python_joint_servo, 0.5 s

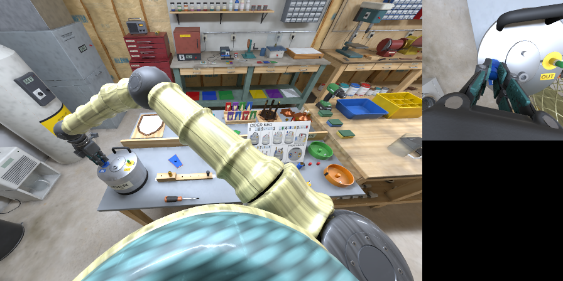R joints 105 -22 50 60 -51 -61 107, 730 386 232, 1 0 -100, -64 -77 0, 15. Torso joints 824. Base. Head -20 48. Camera 125 -28 870, 63 -23 -74, -34 -94 0
arm.servo_j([1.839, -0.390, 0.873, 1.047, -0.885, -1.069, 1.861])
arm.gripper.move(0.015)
torso.move(0.824)
base.move(0.000, 0.000, 0.000)
head.move(-0.348, 0.839)

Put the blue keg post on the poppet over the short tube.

arm.servo_j([1.839, -0.386, 0.875, 1.055, -0.890, -1.059, 2.571])
arm.gripper.move(0.026)
head.move(-0.346, 0.838)
